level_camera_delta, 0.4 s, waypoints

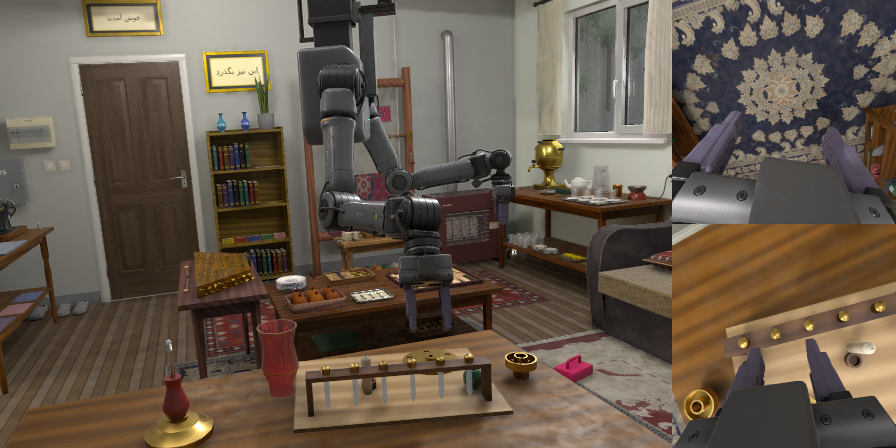R 145 351 922, -2 86 -51, -100 0 4, 49. L 561 345 1880, 0 100 0, -13 0 -99, 94. Base. Camera 1340, -1 17 99, 100 6 0

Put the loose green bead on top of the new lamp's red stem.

R577573514504494499500 L500500500 B500500500
